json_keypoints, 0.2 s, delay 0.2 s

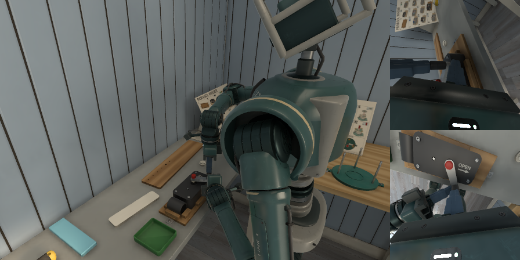R 292 -11 983, -1 1 -100, 50 -87 -1, 0. L 273 -1 922, 50 -74 -45, -25 37 -89, 0. Base. Camera -48 632 1494, 48 -76 -43, -84 -54 1
{"right": {"points": [293.4, -11.8, 1102.8, 286.8, -2.3, 983.0, 296.8, -19.6, 982.7]}, "left": {"points": [212.6, 87.5, 976.1, 270.6, 2.9, 912.9, 275.7, -4.5, 930.7]}, "base": [0.0, 0.0, 0.000]}

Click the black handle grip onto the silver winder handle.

{"right": {"points": [294.1, -11.3, 1086.9, 287.4, -2.3, 967.0, 297.4, -19.6, 966.8]}, "left": {"points": [212.7, 86.6, 986.4, 271.5, 1.2, 925.3, 276.4, -6.0, 943.3]}, "base": [0.0, 0.1, 0.000]}
